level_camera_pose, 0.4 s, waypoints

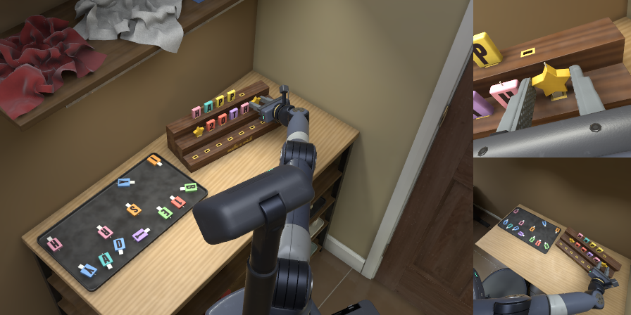R 125 1350 1483, -57 34 75, 79 0 61, 40. Base. Camera 1461, 3 74 67, 100 -4 0
R531838621443534575579500561040 B500500500

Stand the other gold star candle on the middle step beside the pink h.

R531840621443534575579500561050
